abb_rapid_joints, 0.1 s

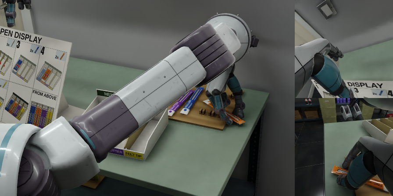R joints -29 133 30 56 132 -111 -130, 674 -647 21, -31 -38 -87, -68 73 -8, 15, tips 23 34 153, 23 82 154, 9 56 79. L joints 143 28 -73 96 72 -98 64, 783 6 321, 0 0 -100, -100 0 0, 119, tips 22 14 152, 30 -130 154, 6 -130 154. Torso joints 269. Base. Camera -589 -543 852, 85 10 -52, 9 -99 -5
T_ROB_R: MoveAbsJ [-28.6,132.9,30.5,55.6,131.9,-110.8,-129.8], vmax, fine, tool0;
T_ROB_R: g_MoveTo 14.8;
T_ROB_R: Set_thumb [23.3,34.0,153.4];
T_ROB_R: Set_index [22.9,82.4,154.4];
T_ROB_R: Set_middle [8.7,56.0,79.4];
T_ROB_L: MoveAbsJ [142.6,28.0,-73.0,96.0,72.1,-98.2,63.9], vmax, fine, tool0;
T_ROB_L: g_MoveTo 119.0;
T_ROB_L: Set_thumb [21.5,13.6,151.9];
T_ROB_L: Set_index [29.9,-129.6,153.6];
T_ROB_L: Set_middle [5.8,-130.2,154.5];
Set_torso [269.4];
Set_base [0.0,0.0,0.0];

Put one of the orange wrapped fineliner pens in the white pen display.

T_ROB_R: MoveAbsJ [-26.7,130.8,31.5,56.4,133.0,-110.5,-130.4], vmax, fine, tool0;
T_ROB_R: g_MoveTo 15.5;
T_ROB_R: Set_thumb [23.4,33.7,153.4];
T_ROB_R: Set_index [22.6,83.4,154.8];
T_ROB_R: Set_middle [8.6,56.0,79.3];
T_ROB_L: MoveAbsJ [142.7,28.0,-73.0,96.1,72.2,-98.3,64.0], vmax, fine, tool0;
Set_base [-0.1,-0.1,0.0];
